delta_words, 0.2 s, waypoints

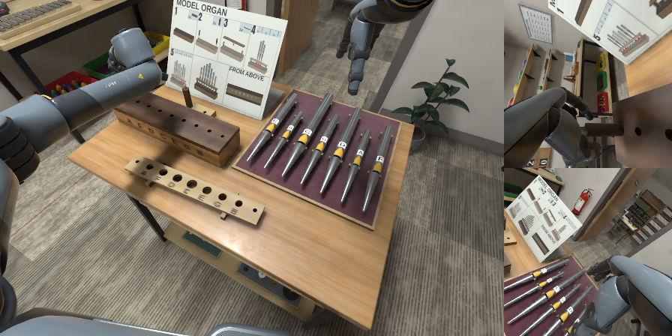R 176 236 414, 0 100 0, 14 0 99, 96, tips 17 -13 122, 29 106 124, 6 107 125, -18 107 121. L -400 418 668, -64 77 -1, 17 13 -98, 24, tips 17 -18 124, 26 -73 124, 6 -44 74, -13 -40 66. Base. Head 8 52. Camera 559, 0 79 62, 100 0 0

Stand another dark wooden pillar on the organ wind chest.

L right 8 up 10 open 1t501500500i500500500m500500500r500500500
